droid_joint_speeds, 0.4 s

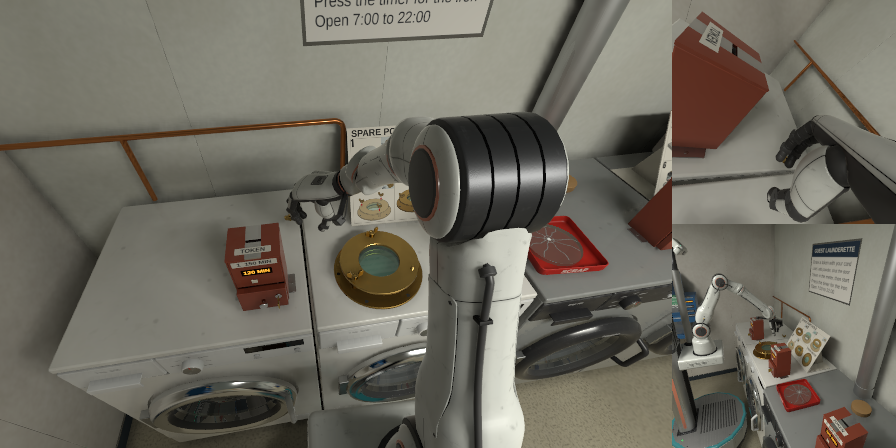R joints -2 21 110 56 40 -120, 657 155 947, 18 4 -98, 53 84 13, 45, tips 21 33 177, 33 100 178, 9 100 178, -14 57 94, -31 55 84. Torso joints 519. Base. Head -6 46. Camera 22 149 1587, 69 -7 -72, -10 -99 0

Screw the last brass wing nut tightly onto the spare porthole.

[-0.25, 0.64, -0.98, -1.05, -0.03, 1.73, 0.67, 0.000, 0.000, 0.000, 0.000, 0.000, 0.000, 0.000, 0.000, 0.000, 0.000, 0.000, 0.000, 0.000, 0.000, 0.000, 0.000, 0.000, 0.000, 0.000, 0.00, 0.00]
